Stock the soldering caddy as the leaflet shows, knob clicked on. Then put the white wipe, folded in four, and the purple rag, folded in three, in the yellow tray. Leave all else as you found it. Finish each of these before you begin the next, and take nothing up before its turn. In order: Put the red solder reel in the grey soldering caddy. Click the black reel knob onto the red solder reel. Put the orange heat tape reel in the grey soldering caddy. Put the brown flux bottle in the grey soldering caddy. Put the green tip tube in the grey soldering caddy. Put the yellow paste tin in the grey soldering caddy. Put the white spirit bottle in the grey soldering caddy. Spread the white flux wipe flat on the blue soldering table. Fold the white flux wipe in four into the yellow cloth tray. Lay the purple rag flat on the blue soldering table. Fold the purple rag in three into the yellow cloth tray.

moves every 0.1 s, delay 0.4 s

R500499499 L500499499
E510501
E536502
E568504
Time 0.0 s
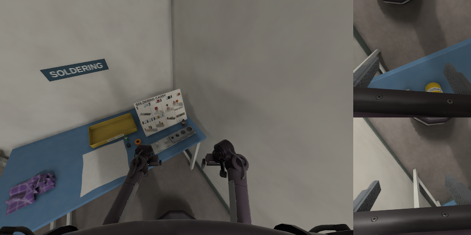C547 R551671314500600500400500500110e543624228 L458688321500600500400500500110e441625232 E500547

E594506
E602507
E589506
E558504
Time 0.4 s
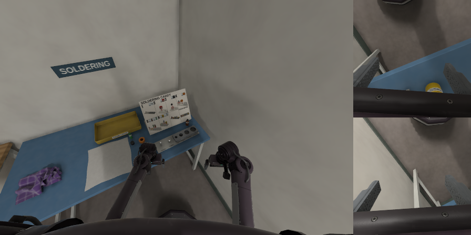C547 R557671310500600500400500508110e543623225 L466688323500600500400500508110e441624236 E504547

hold
hold
hold
hold
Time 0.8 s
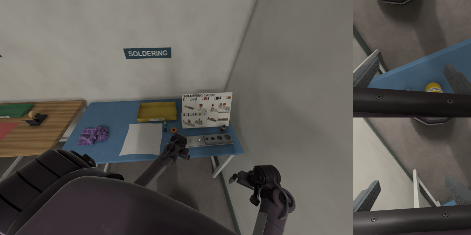C548 R584670280500600500412500547110e537623208 L505687329500600500412500547110e448624259 E528548

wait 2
E499500
E484504
E456512
E424521
E403527
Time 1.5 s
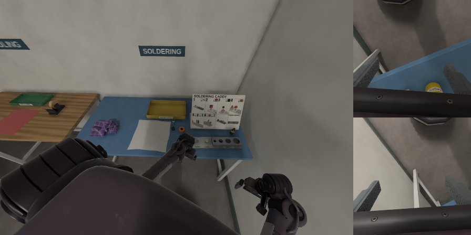C549 R587670274500600500415500553110e535623205 L512687328500600500415500553110e450624262 E531549

E401527
E419522
hold
hold
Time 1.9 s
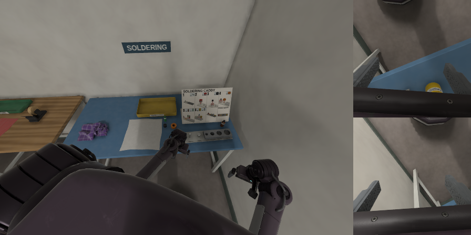C551 R579670288500600500408500539110e539622212 L497686330500600500408500539110e446623255 E523551

hold
hold
hold
hold
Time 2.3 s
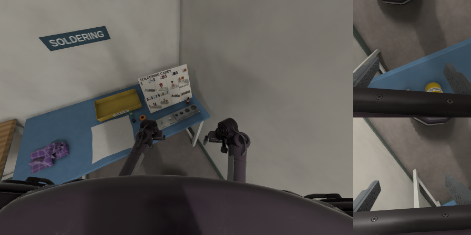C557 R553668316500600500400500503110e543620230 L461684325500600500400500503110e441621237 E502557

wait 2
Re504501499
hold
Re507500497
hold
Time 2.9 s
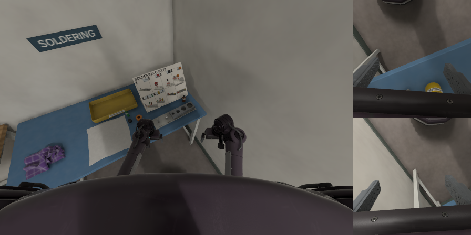C557 R551668317500600500400500501110e543620231 L459684324500600500400500501110e441621235 E500557

L500500499
hold
hold
hold
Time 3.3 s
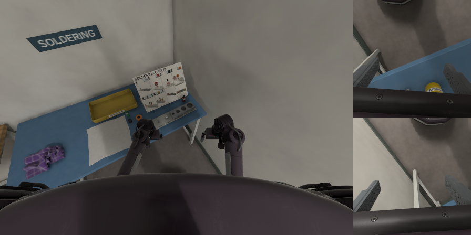C557 R551668317500600500400500501110e545620230 L459684324500600500400500501110e441621235 E500557

B500500504
B501500512
B502500522
B502500532
B502500541
B503500549
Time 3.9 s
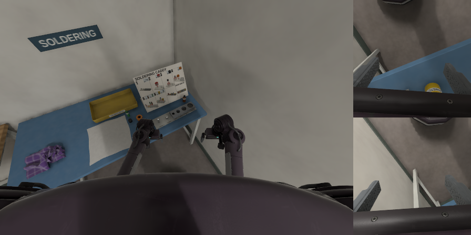C557 R551668317500600500400500501110e545620230 L459684324500600500400500501110e441621236 E500557

B504500556
B504499562
B504499568
B504500573
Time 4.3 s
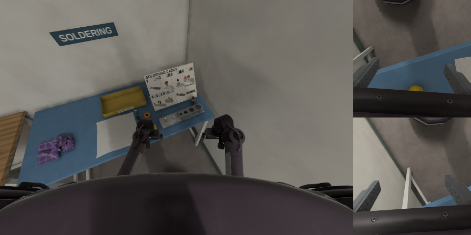C557 R551668317500600500400500501110e545620229 L459684324500600500400500501110e441621236 E500557

B505500576
B505500578
B505500580
B505500580
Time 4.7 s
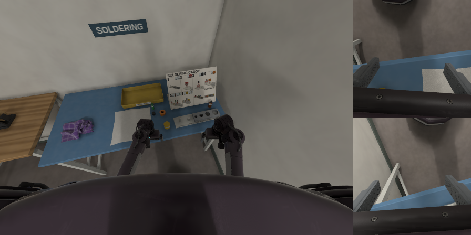C557 R551668317500600500400500501110e545620228 L459684324500600500400500501110e441621237 E500557

B505500578
B505500576
B505500573
B504500568
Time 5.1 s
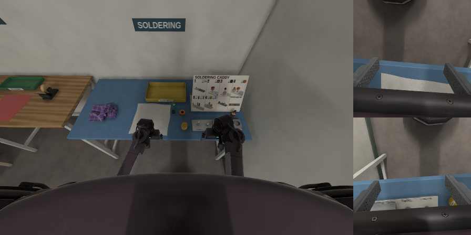C557 R551668317500600500400500501110e545620228 L459685324500600500400500501110e442621237 E500557

B504500562
B503499556
B503499548
B503500540
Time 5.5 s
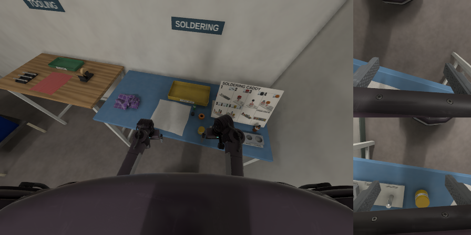C557 R551668317500600500400500501110e545620228 L459684324500600500400500501110e442621237 E500557

B502500532
B501500522
B501500512
hold
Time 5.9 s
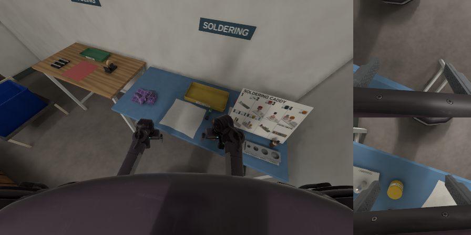C557 R551668317500600500400500501110e545620229 L459684324500600500400500501110e441621236 E500557

hold
hold
hold
hold
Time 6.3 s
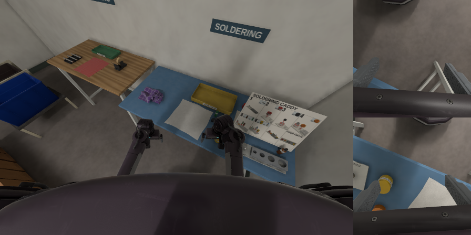C557 R551668317500600500400500501110e545620230 L459684324500600500400500501110e441621235 E500557

hold
L500498501501501500500
L501494507503502501500
L503488516506505502500
L505480526509508503500
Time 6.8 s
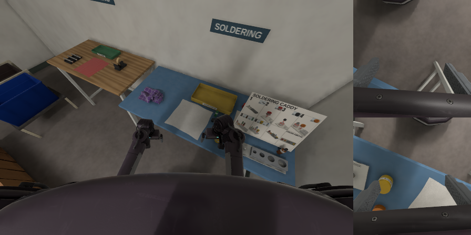C557 R551668317500600500400500501110e545620230 L459684324500600500400500501110e441621235 E500557

L507473533512512504500
L510466539515515506500
L514460542518517507500
L518455541519520507500e474493529
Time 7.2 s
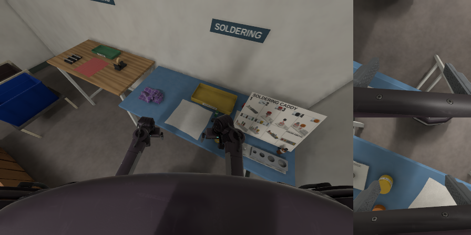C557 R551668317500600500400500501110e545620230 L460681329498600506400498506110e439621237 E500557

L521452538519523508500e471489532
L523451532520525510500
L525453524519527511500
L524460515517528513500e465475533
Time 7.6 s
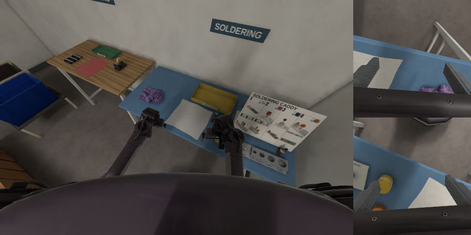C557 R551668317500600500400500501110e545620230 L465665347493595531405484528110e431620246 E500557

L520468505515529514500e461468534
L511478497512529515500e461464529
L503487490508527516500e464462524
L496492487505524514500e467459520
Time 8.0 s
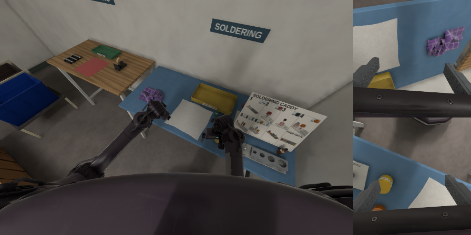C557 R551668317500600500400500501110e545620229 L476645360497581559426459553110e418614260 E500557

L491494487502521511500e470458516
L487494487500518509500e474459512
L483494486497515508500e478461509
L478496485495512507500e480460506
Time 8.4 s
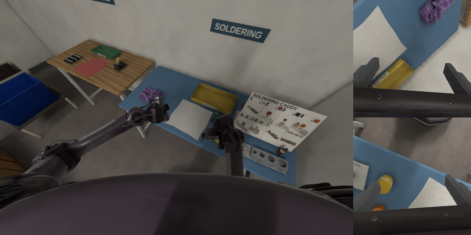C557 R551668317500600500400500501110e545620229 L480636358507570571465435568110e400598274 E500557

L472499483493509507500e481461502
L466500480491506507500e482464497
L463500478490504506500e485466493
L462500477490501506500e486471491
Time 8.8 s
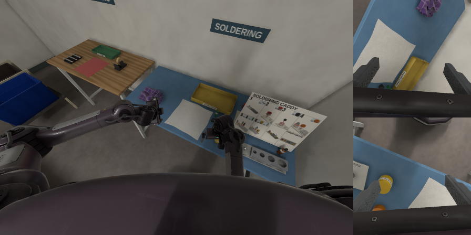C557 R551668317500600500400500501110e545620229 L473634353515573567492433574110e388579279 E500557

L463500476490499505500e488474489
L466499476490498505500e490478489
L469499477490497504500e492483489
L473499478491496503500e493487489
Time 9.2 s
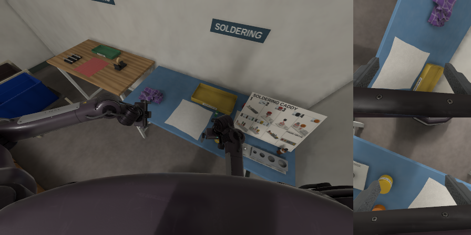C557 R551668317500600500400500501110e545620229 L458634344513582556505443582110e380563277 E500557

L477498480492496503500e496489492
L482498483493496502500e496491494
L486499486495497501500e497493493
L491499489497498501500
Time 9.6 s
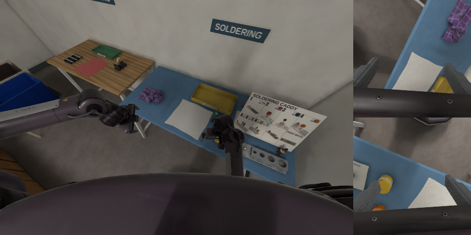C557 R551668317500600500400500501110e545620230 L442634334505590544505456590110e375553271 E500557

L495498493498498501500
hold
hold
hold
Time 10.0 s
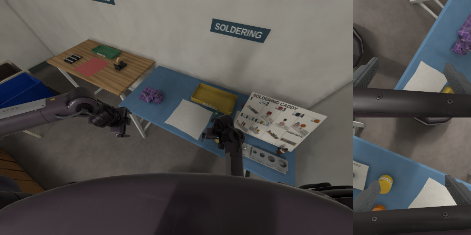C557 R551668317500600500400500501110e545620230 L434634328501593536501464593110e372549267 E500557

hold
L501499498
L502498497
hold
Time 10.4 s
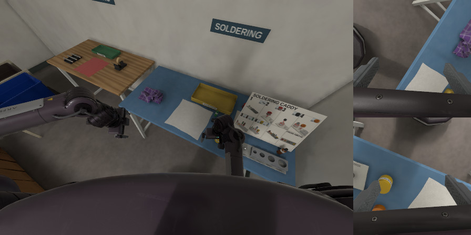C557 R551668317500600500400500501110e545620230 L434634327500594534500466594110e372548266 E500557

hold
hold
hold
R500498502501499500500
R499496508503498499500
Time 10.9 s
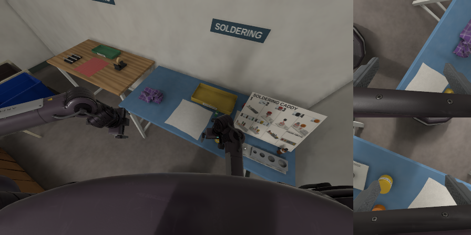C557 R551667317500600500400500501110e545620230 L434633326500594534500466594110e372548266 E500557

R498494515505496499500
R496491521507494499500
R493488526510492498500
R490485532512490497500
R488482535513488497500
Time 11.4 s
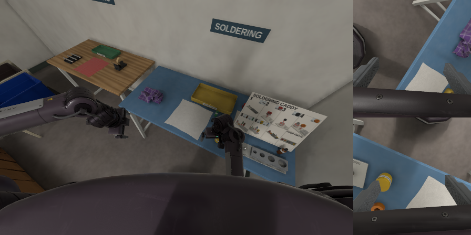C557 R551667319501600502400501499110e546621230 L434633326500594534500466594110e372548266 E500557

R486479537514486497500
R483478537514484497500
R480478536515483496500
R478479534515481495500
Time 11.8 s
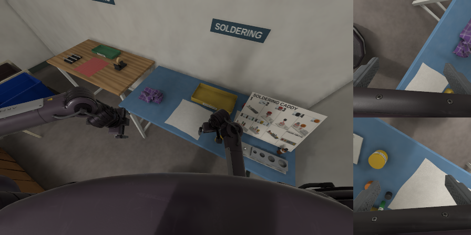C557 R548662331503599516401505488110e553621235 L434633326500594534500466594110e372548266 E500557

R476482528514480495500e534488529
R472489518511479496500e532486529
R466500505506479496500e525485528
R460513488500480497500e515487526
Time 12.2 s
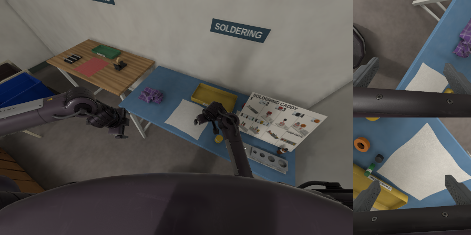C557 R540653347503593537407516467110e564620245 L434633326500594534500466594110e372548266 E500557

R456524471494482497500e506489524
R458529460491482495500e500490524
R467523461493480492500e500488527
R484505477499476488500e506482532
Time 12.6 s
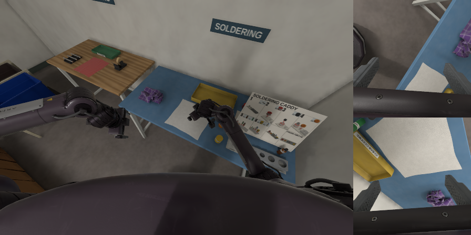C557 R527649356496586551423529444110e577615257 L434633326500594534500466594110e372548266 E500557

R500481500507472485500e513473536
R511463517512470484500e519466536
R517457521513471483500e521462532
R520457519512472482500e521460527
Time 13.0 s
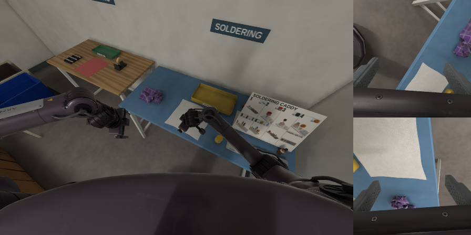C557 R510660342490591540445529422110e580610267 L434634326500594534500466594110e372548266 E500557

R521461514511474481500e520459523
R523469507508476481500e519458519
R525477501504478481500e519458514
R528485497501481482500e517459510
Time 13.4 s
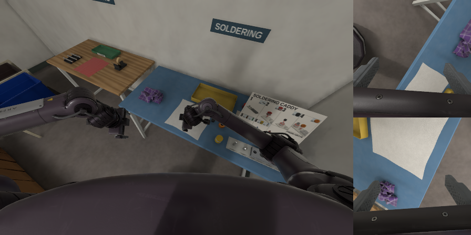C557 R512647346493586550491549414110e588596282 L434634326500594534500466594110e372548266 E500557

R530490494499484483500e516460507
R534493491498486484500e516463501
R536494489496488485500e515465498
R538495488495490485500e513468497
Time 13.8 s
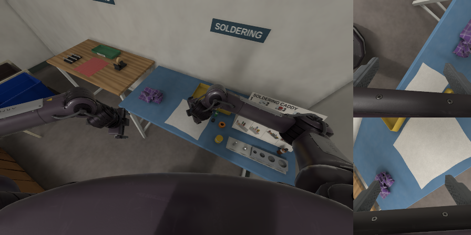C557 R522633350497581558538555426110e598577290 L434633326500594534500466594110e372548266 E500557

R538495487495492487500e513468494
R537496486494493488500e512472492
R535496486494494489500e509475491
R533496485494496491500e510478491
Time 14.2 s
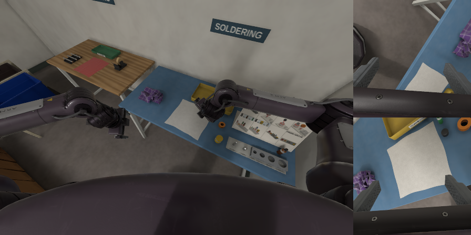C557 R537630347505583556566540436110e605561290 L434634326500594534500466594110e372548265 E500557

R530496485494497492500e508482491
R526496485494497493500e507486490
R523497486495498494500e506486490
R520497487495499495500e504488493
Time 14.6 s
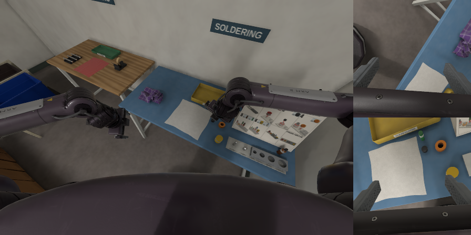C557 R552628342514585550578521442110e611548286 L434634326500594534500466594110e372548266 E500557

R516497488496499497500e504491493
R513498489497499498500e504492493
R510499491497499498500
R507499494498500498500
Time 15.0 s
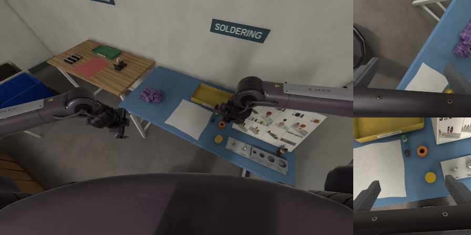C557 R564627336521588543583508444110e614541281 L434634326500594534500466594110e372548266 E500557

R504499496499500499500
hold
hold
hold
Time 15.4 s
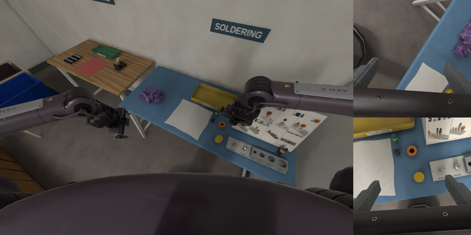C557 R570626331524589539584501445110e617538278 L434633326500594534500466594110e372548266 E500557

hold
R500499498
hold
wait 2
B503497500
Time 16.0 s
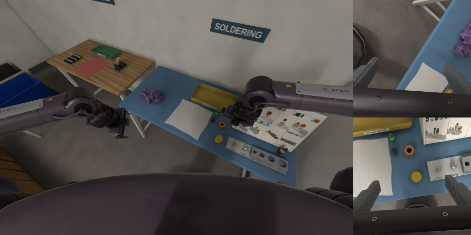C557 R571626330525589538584500445110e617538277 L434633326500594534500466594110e372548266 E500557

B510490500
B517483500
R504501502 B524476501
B531470501
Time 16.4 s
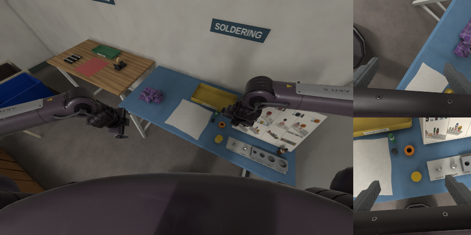C557 R571626330525589538584500445110e617538277 L434633326500594534500466594110e372548266 E500557

B536464500
B540460500
B544456501
B546454501
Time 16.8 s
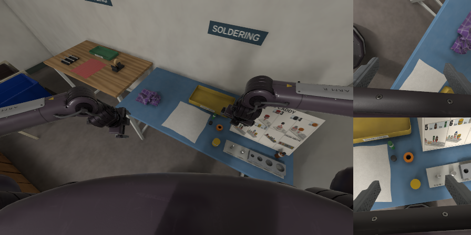C557 R572626331525589538584500445110e617538277 L435634327500594534500466594110e372549266 E500557

B547453501
B547454500
B546455500
B544456501
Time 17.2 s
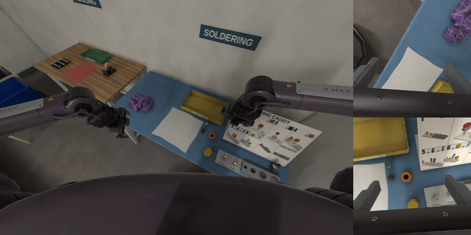C557 R571626331525589538584500445110e615538275 L434633326500594534500466594110e370548264 E500557

B541459501
B536464500
B530470500
B524476501
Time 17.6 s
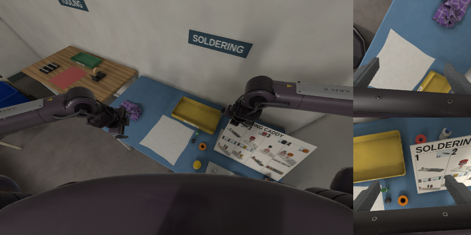C557 R571626330525589538584500445110e614538274 L434633326500594534500466594110e369548263 E500557

R497498497 B517483501
B510490500
hold
hold
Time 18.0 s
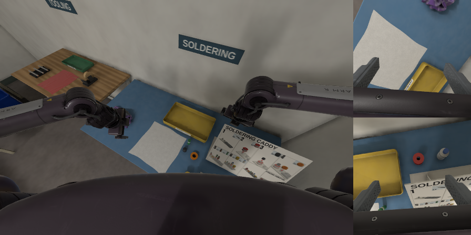C557 R571626330524589538584500445110e614537274 L433633325500594534501466594110e369548263 E500557

hold
hold
hold
hold
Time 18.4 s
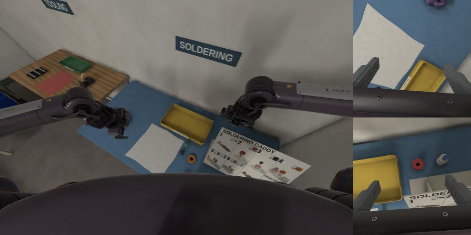C557 R571626330525589538584500445110e616537276 L433633325500594534500466594110e371548264 E500557

hold
hold
hold
hold
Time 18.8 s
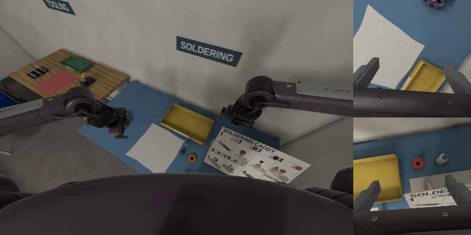C557 R571626330525589538584500445110e617538277 L434633326500594534500466594110e372548266 E500557

R506514504497499502470
R513530510494499504500
R519540514493498505500
R520544515492498505500
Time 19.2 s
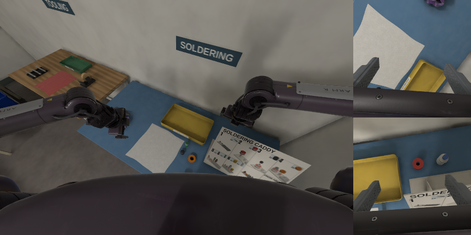C557 R571626330525589538584500445110e617538277 L434633326500594534500466594110e372548266 E500557

R521546515492498505500
R519544514492497506500e494510511
R516538512493498505500
R514532511494498504500
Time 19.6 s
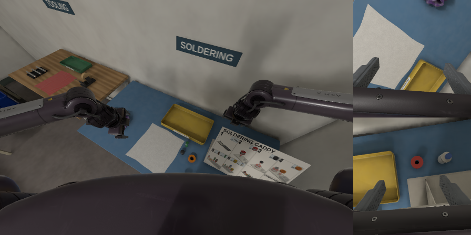C557 R577639335519593530585500447084e618542275 L434633326500594534500466594110e372548266 E500557

R512531509494498504500
R512534508494498504500
R510541506492498504500
R508547505491498505500
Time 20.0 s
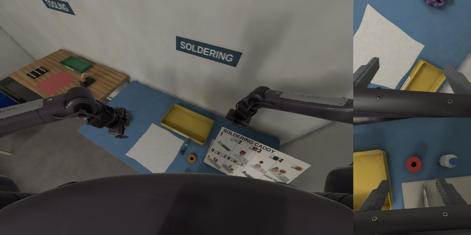C557 R585658342511598519586500449080e616547279 L434633326500594534500466594110e372548266 E500557

R504545502493498504500
R501537499494499503500
R500521498497499502500
hold
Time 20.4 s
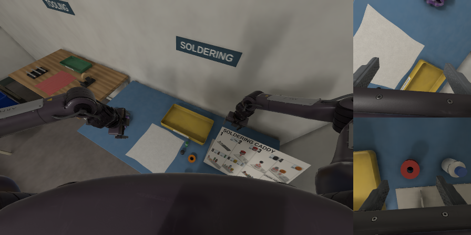C557 R590675345504600508588500452080e610555286 L434633326500594534500466594110e372548266 E500557

hold
hold
hold
hold
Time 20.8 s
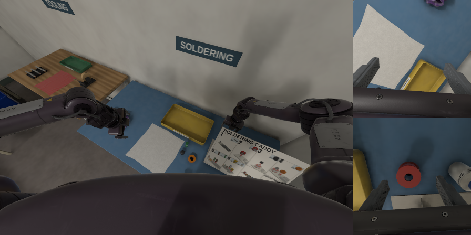C557 R590689345500600500589500454080e600565292 L434633326500594534500466594110e372548265 E500557

hold
R500500500
hold
hold
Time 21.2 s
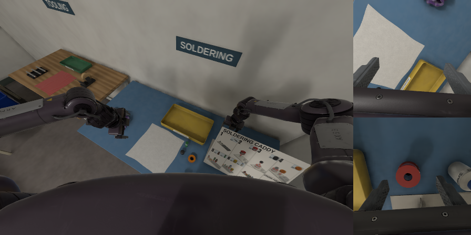C557 R590688346500600501589500454080e600565292 L434633326500594534500466594110e372548266 E500557

hold
R494511496
R489524494
R492531495
R497531498
